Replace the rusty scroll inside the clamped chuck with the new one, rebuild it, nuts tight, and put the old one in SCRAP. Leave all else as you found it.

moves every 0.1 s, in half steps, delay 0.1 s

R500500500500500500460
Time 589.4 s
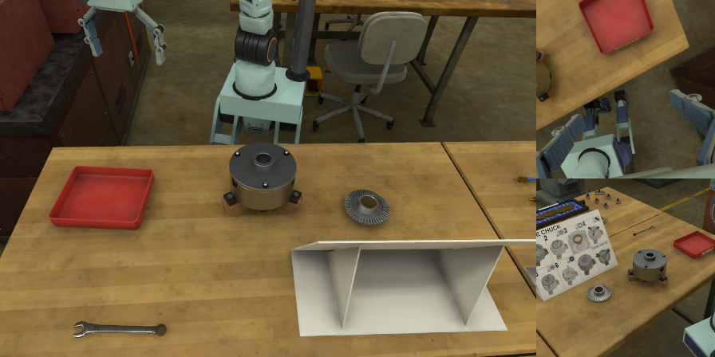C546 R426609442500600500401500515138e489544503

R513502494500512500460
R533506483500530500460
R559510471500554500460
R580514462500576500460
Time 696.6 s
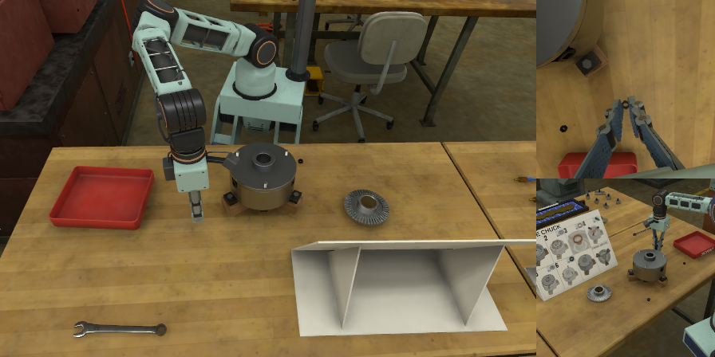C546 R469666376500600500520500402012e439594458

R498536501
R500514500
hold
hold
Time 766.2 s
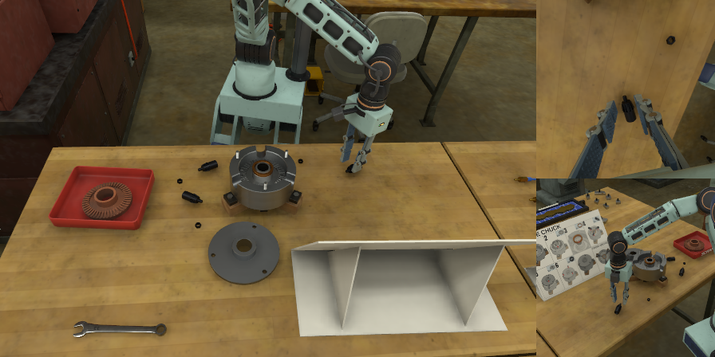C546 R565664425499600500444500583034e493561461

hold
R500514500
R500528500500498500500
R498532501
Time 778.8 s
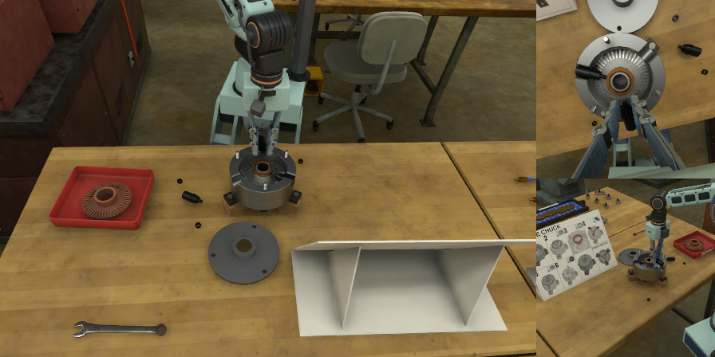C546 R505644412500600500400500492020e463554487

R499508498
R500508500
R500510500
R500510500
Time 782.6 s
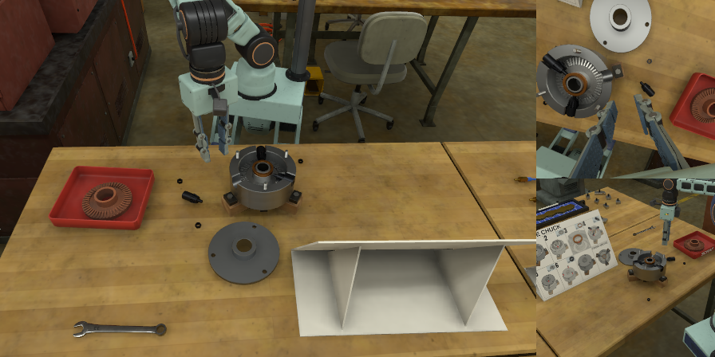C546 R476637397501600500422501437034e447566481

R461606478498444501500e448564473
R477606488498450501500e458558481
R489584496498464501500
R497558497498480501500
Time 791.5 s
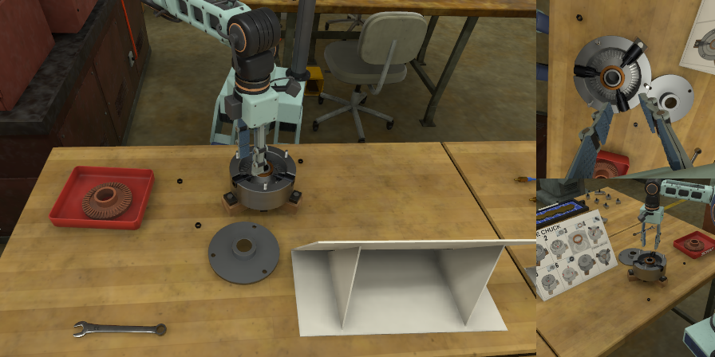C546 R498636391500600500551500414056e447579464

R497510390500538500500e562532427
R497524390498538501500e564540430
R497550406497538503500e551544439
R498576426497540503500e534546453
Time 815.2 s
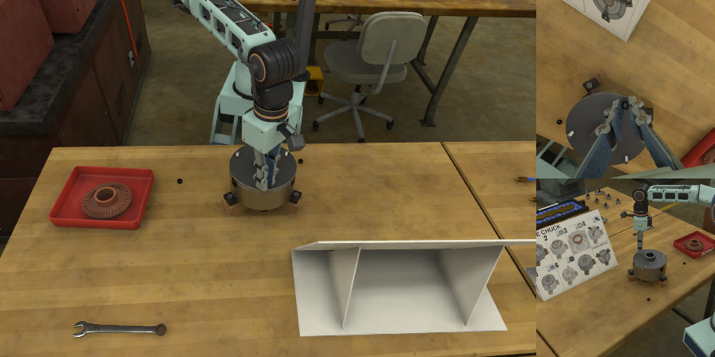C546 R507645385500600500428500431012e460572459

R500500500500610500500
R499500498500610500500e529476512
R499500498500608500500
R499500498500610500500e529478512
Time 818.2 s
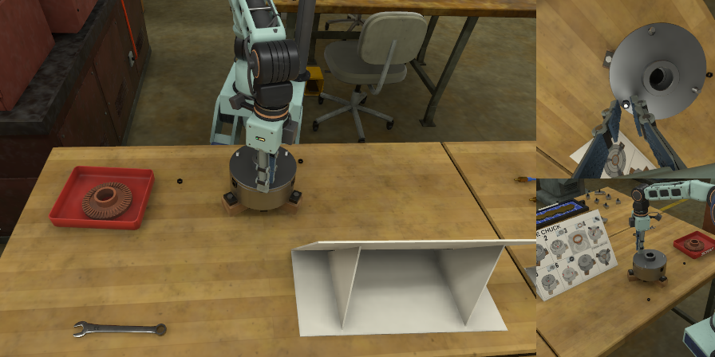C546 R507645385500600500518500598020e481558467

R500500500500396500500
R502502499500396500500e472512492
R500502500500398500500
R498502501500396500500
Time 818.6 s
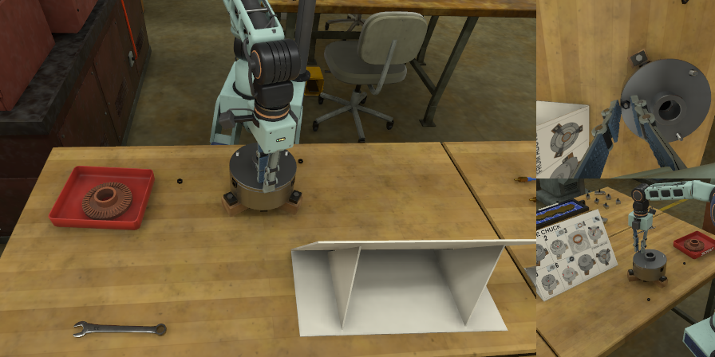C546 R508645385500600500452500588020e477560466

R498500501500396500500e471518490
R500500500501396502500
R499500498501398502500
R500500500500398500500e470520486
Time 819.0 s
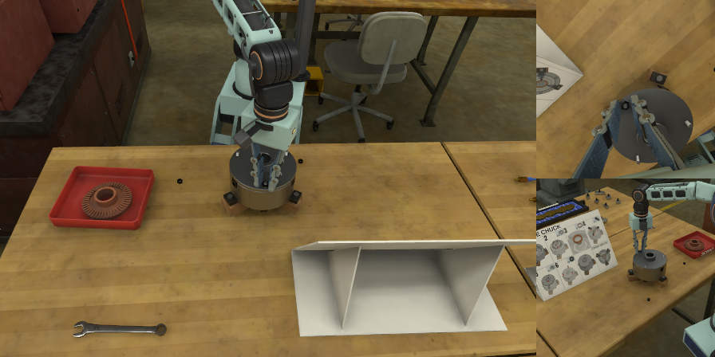C546 R507645385500600500404500528020e471563464

R500500500502396499500
R500502500502398499500
R502502499500398500500e473526486
R500500500500396500500
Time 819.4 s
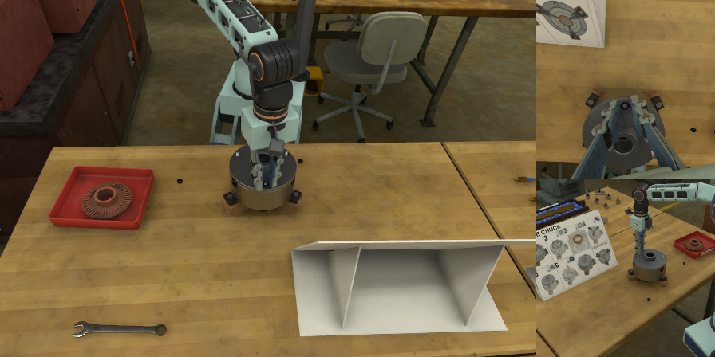C546 R507645385500600500412500453020e465568462

R500500500500396500500e473530483
R500500500500396500500
R498502501501396502500
R500502500500398500500e479530484
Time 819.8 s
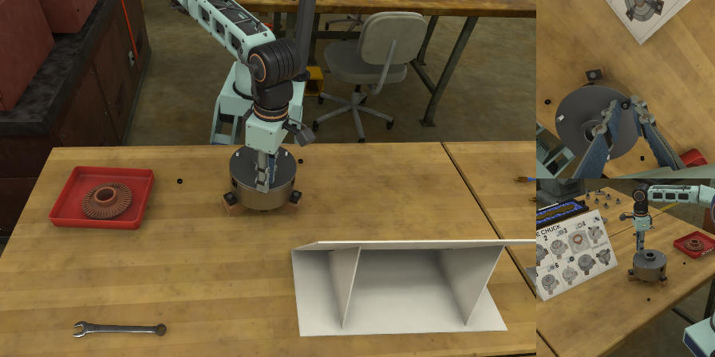C546 R507645385500600500471500404020e459574459

R500500500500396500500
R498500501500396500500e481532484
R501500502500396500500
R500502500500396500500e486532483
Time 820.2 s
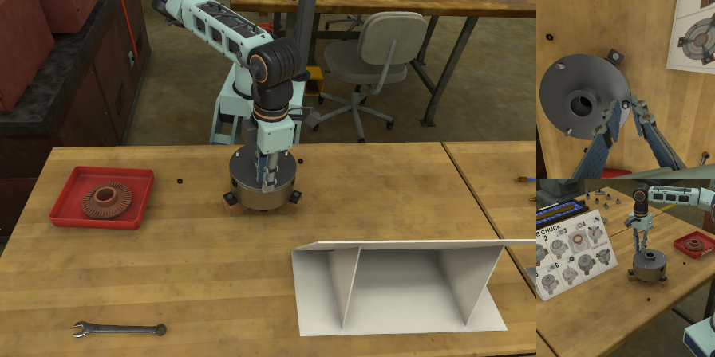C546 R507645385500600500547500411020e455580455

R500502500500404500487
R502500499500442500500
R500500500500490500500
R500500500500546500500e504490505
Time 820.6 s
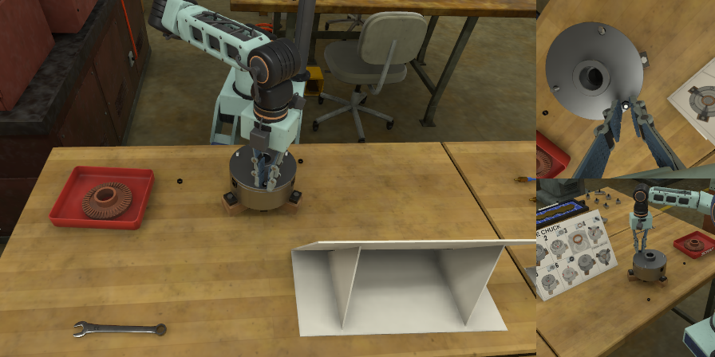C546 R507645385500600500590500457013e452585453

R500500500500590500500
R500500500500608500495e514470514
R500500500500610500500
R500500500500610500500e520468515
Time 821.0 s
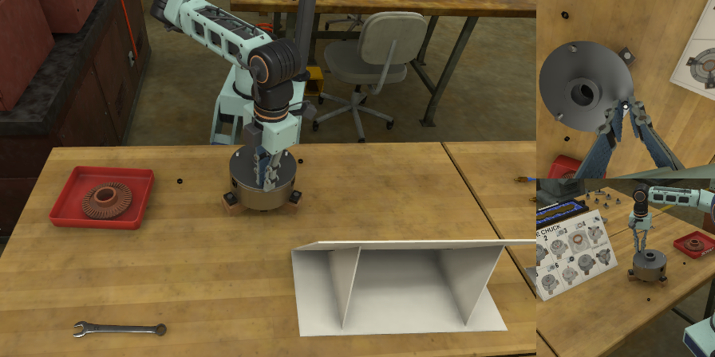C546 R507645385501600500546500411012e455580456

R500500500500610503500
R500500500501610502500e523468515
R500500500500612500500
R500498500500612500500e526470515
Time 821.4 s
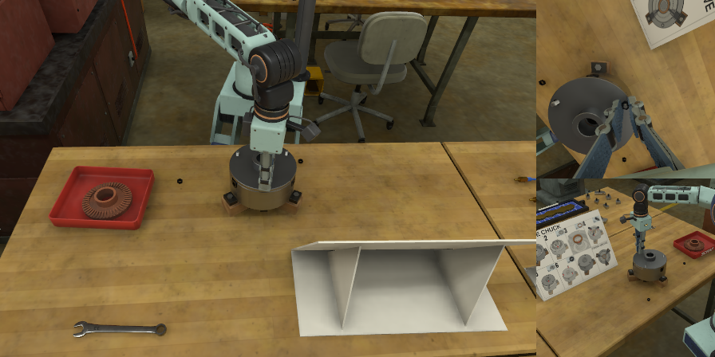C546 R507645385500600500475500403012e459574458

R500498500498610501500
R500498500498612501500e528474515
R500498500500610500500
R499498498500610500500
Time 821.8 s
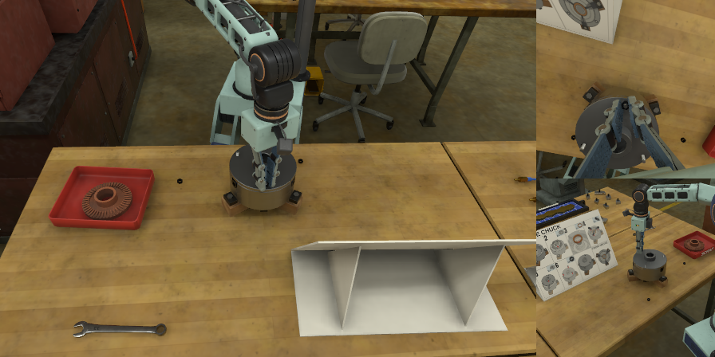C546 R507645385500600500411500454012e464568462

R499498498500610500500e530476511
R499498498500612500500
R499498498498610501500
R499498498498610501500e529484510
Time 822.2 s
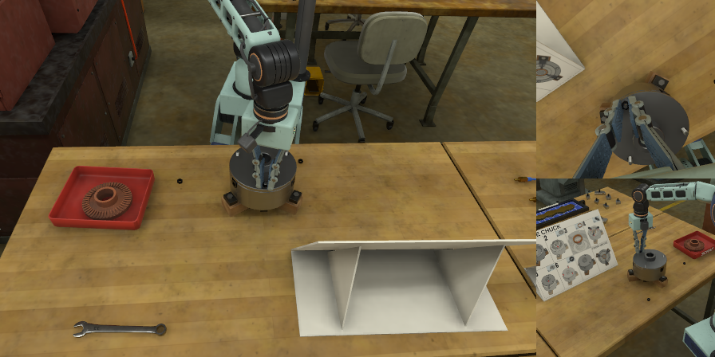C546 R507645385501600500406500535012e471563464

R499498498500610500500
R499498498500612500500
R499498498498610501500e528486508
R499498498498610501500
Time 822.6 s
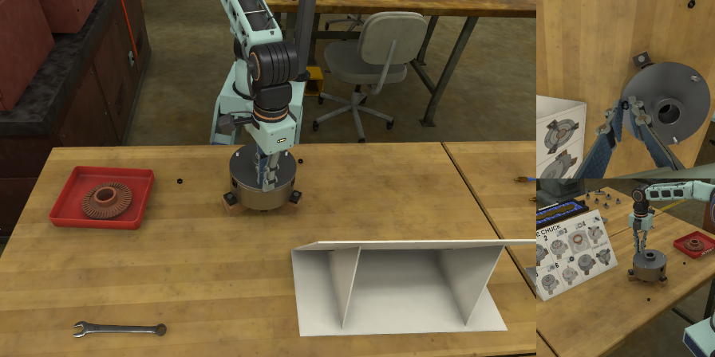C546 R507645385501600500472500596012e479559467

R499498498500612500500
R499498498500612500500
R499498498501610502500e522492505
R500498500500610503500
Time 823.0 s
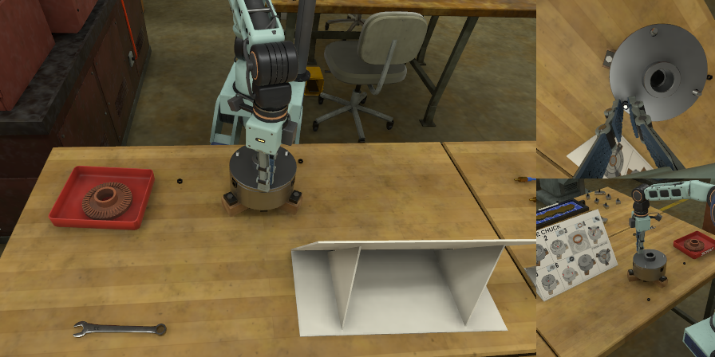C546 R507645385501600500544499590012e483557468

R500498500498604501510
R500496500498566501508
R500498500500528500500
hold
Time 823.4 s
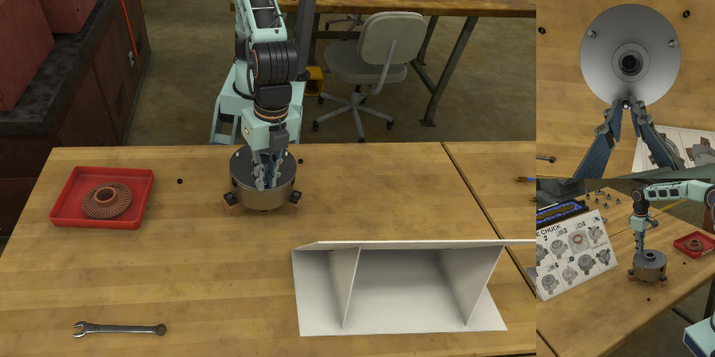C546 R507645385500600500592500539020e488556469

hold
R500500500
hold
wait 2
R500500500500454500500e485506497
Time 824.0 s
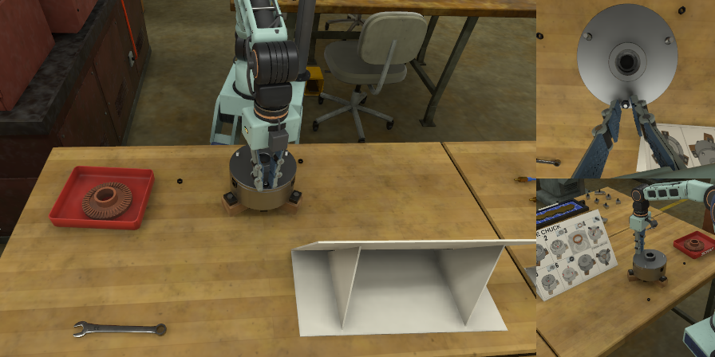C546 R507645385500600500592500538020e488556469

R500500500500408500500
R497500500500390500500
R500500500500390500500
R500500500500388500500e474508493
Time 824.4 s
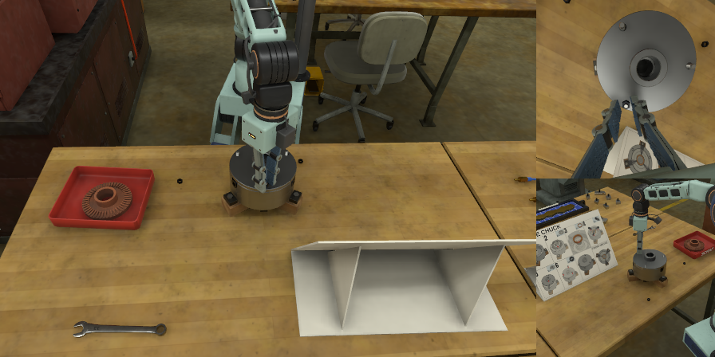C546 R507645385500600500559500580020e484557468

R500500500500388500500
R500500500500390500500
R501502502501390502500e471514490
R500500500501388502500
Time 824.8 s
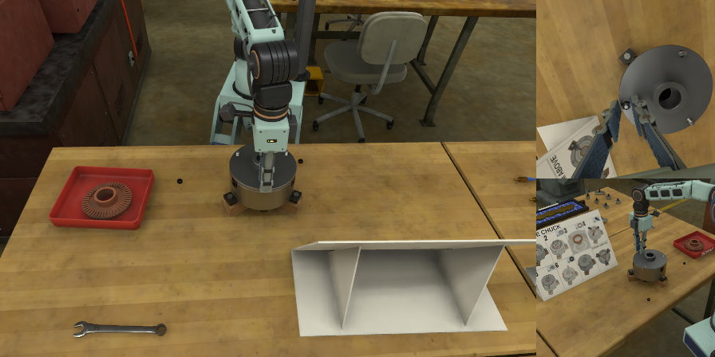C546 R507645385500600500480500598020e479559467

R500500500500390500500
R500500500500390500500e469516492
R500500500500392500500
R499500498502390499500
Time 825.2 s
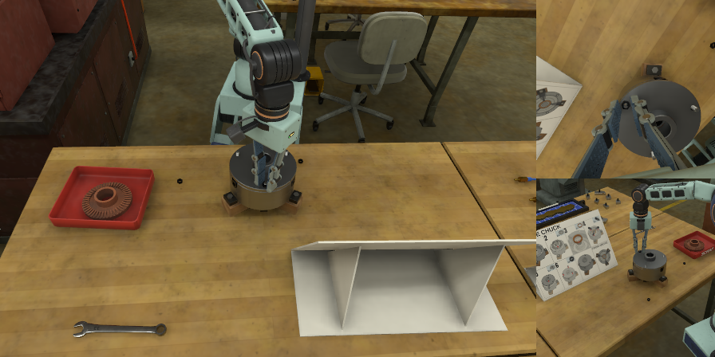C546 R507645385500600499409500542020e471563465

R500500500503388500500e469524485
R500502500500388500500
R500502500500390500500e467526486
R501500502500390500500
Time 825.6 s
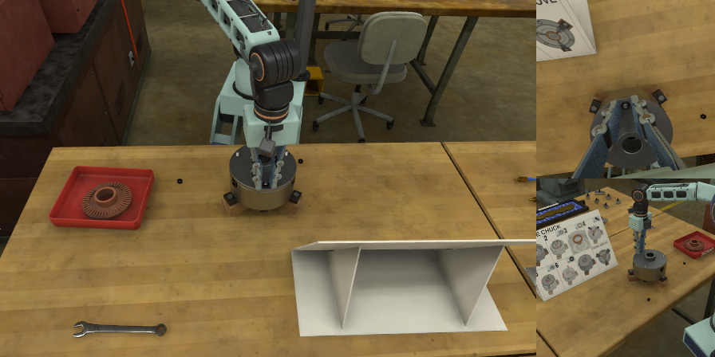C546 R507645385500600500408500461020e464568462

R500500500500390500500
R500500500500390500500e473532483
R500500500501388502500
R500502500501388502500e476536481
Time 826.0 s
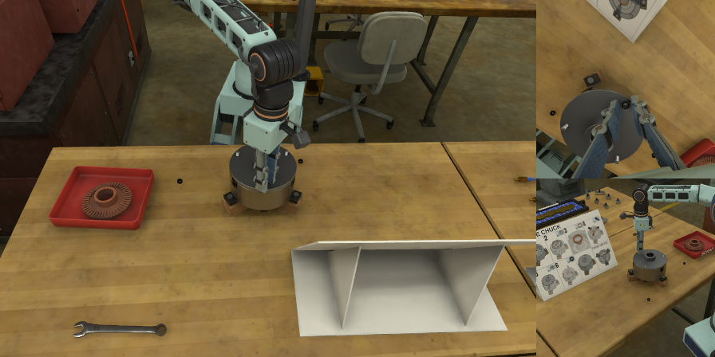C546 R507645385500600500457500410020e460572459

R501502502500390500500
R500502500500388500500
R500500500500388500500e482534481
R500500500500390500500
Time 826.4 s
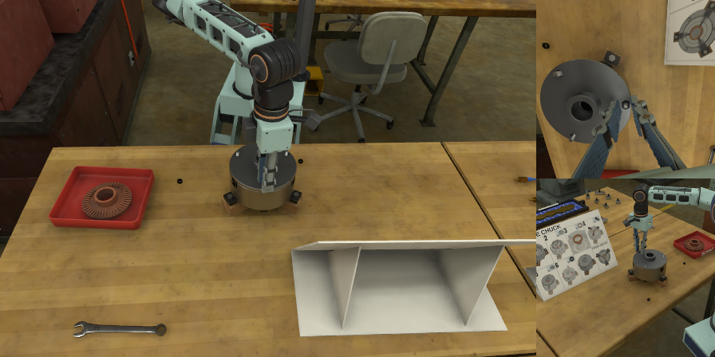C546 R507645385500600500548500412020e454581455

R499500498500398500488
R500500500500440500500
R503500500501488502500e500508494
R501500502501544502500
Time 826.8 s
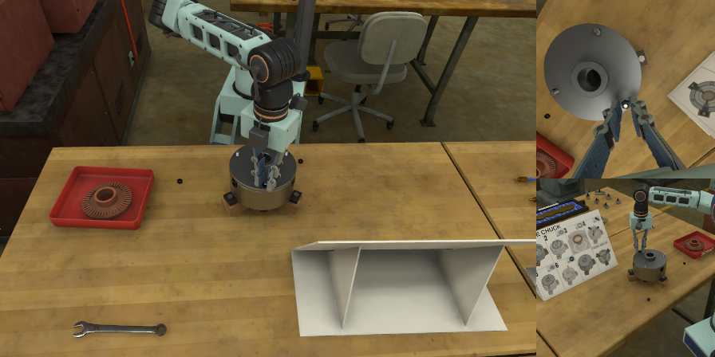C546 R507645385500600500588500452013e452585453

R500500500500588500500
R500500500500608500495e513470515
R500500500500610500500
R500500500500610500500e519470516
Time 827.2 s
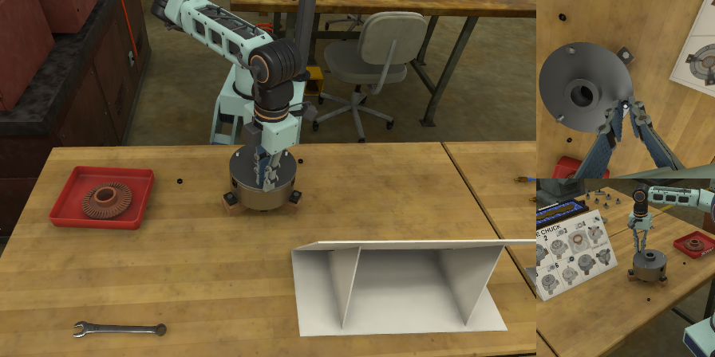C546 R507645385500600500551500414012e454581455

R500500500500612500500
R500500500500612500500e523468515
R502500499498610501500
R502500499498608501500e526472515
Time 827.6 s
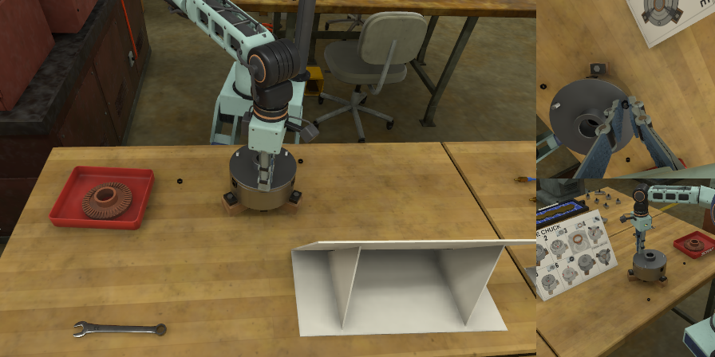C546 R507645385500600500461500408012e460572460

R502500499500610500500
R502500499500608500500
R500500497500610500500e530474514
R500498497500612500500
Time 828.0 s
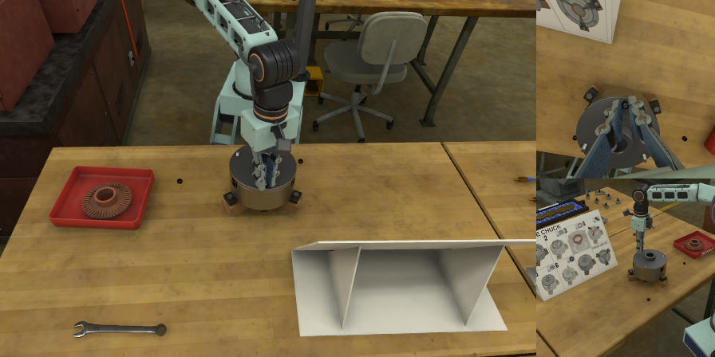C546 R507645385500600500410500456012e465568462

R500498497498610501500e529478512
R500498497498610501500
R499498498498610501500
R499498498500610500500e529482510
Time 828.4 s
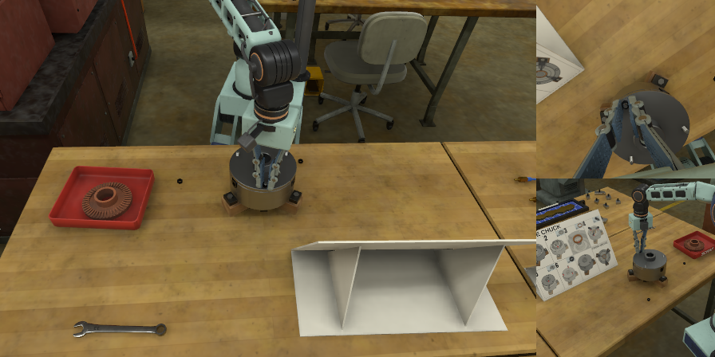C546 R507645385500600500411500546012e473562465

R499498498500610500500
R499498498498610501500
R499498498498610501500e525488508
R499498498498610501500
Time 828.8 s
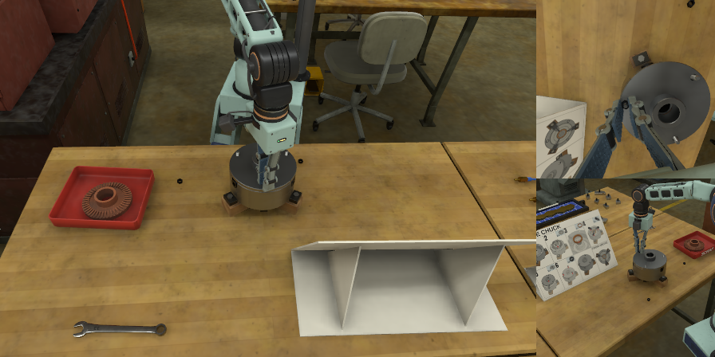C546 R508645385501600500464500593012e478559467

R499498498500610500500
R499498498500610500500
R499498498501610502500e522492505
R499498498500610503500
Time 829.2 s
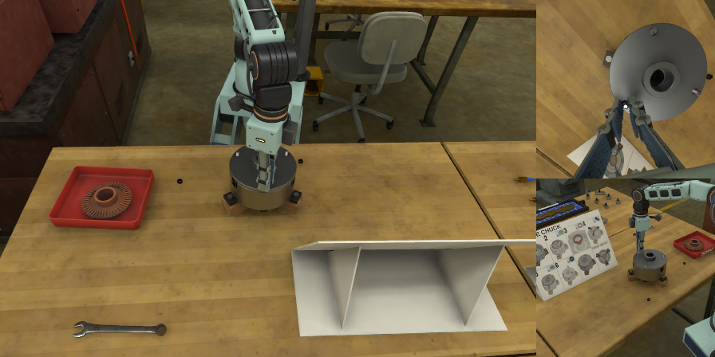C546 R508645385501600500544500590012e483557468

R500498500498604501510
R500498500498566501508
R500498500500526500500
R500500500500506500500
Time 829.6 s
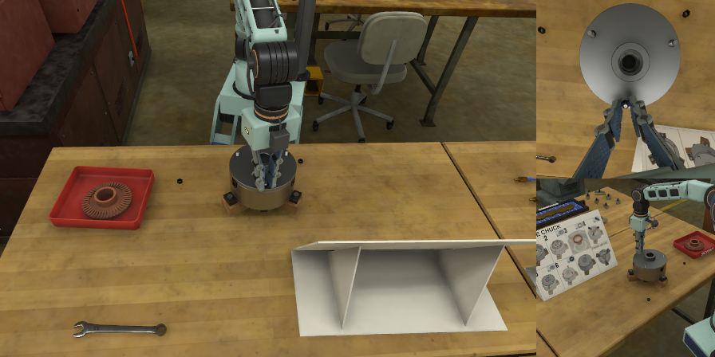C546 R507645385500600500592500540020e488556469

hold
hold
hold
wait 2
R500500500501454502500e486506496
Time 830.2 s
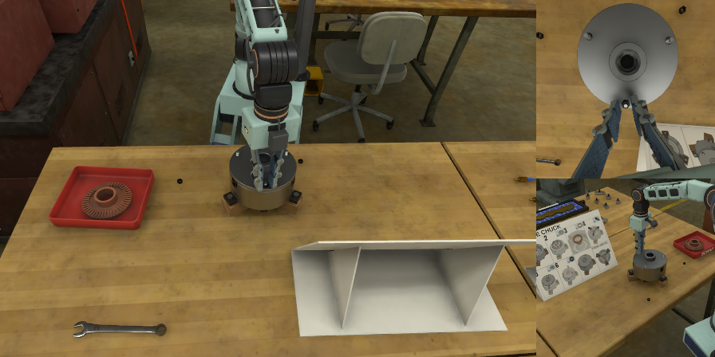C546 R507645385500600500592500539020e488556469

R500500500501408502500
R500500500500390500500
R501500502502390499500
R500502500500390500500e472510492
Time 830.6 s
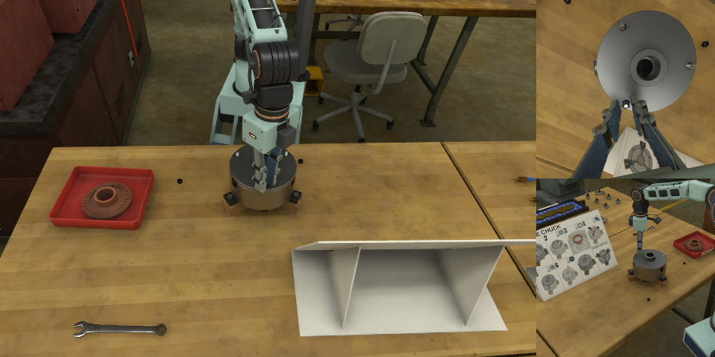C546 R507645385500600500560500580020e485557468

R499502498500390500500
R498500501500390500500
R501500502500390500500e472512492
R500500500500390500500
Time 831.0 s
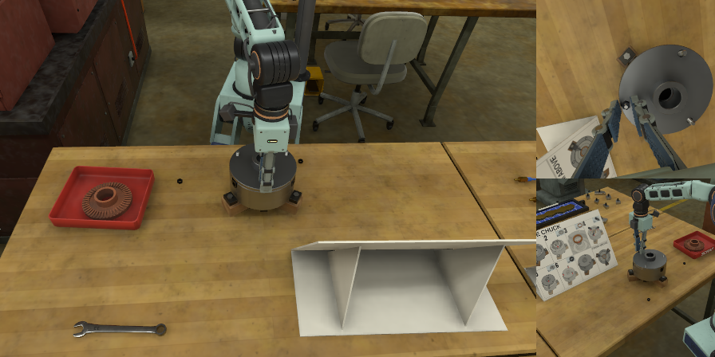C546 R507645385500600500481500598020e479559467

R499500498502390499500
R500500500501392502500e471518488
R500500500501390502500
R500500500500390500500
